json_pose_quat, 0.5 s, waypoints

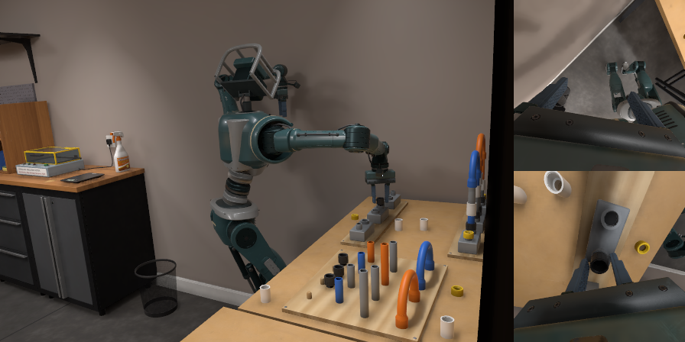R 471 -281 72, 0 0 -100, -92 40 0, 39. L 302 270 412, 0 -1 -100, -27 -96 1, 110. Base. Camera -539 -1702 585, 32 92 -21, 94 -34 -8
{"right": {"position": [0.471, -0.281, 0.072], "rotation": [0.001, -0.547, 0.837, 0.000], "gripper": 0.039}, "left": {"position": [0.302, 0.270, 0.412], "rotation": [0.003, 0.990, -0.138, 0.000], "gripper": 0.110}, "base": [0.000, 0.000, 0.000]}

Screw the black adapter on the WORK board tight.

{"right": {"position": [0.471, -0.280, 0.074], "rotation": [-0.002, -0.714, 0.700, -0.004]}, "left": {"position": [0.302, 0.269, 0.412]}}
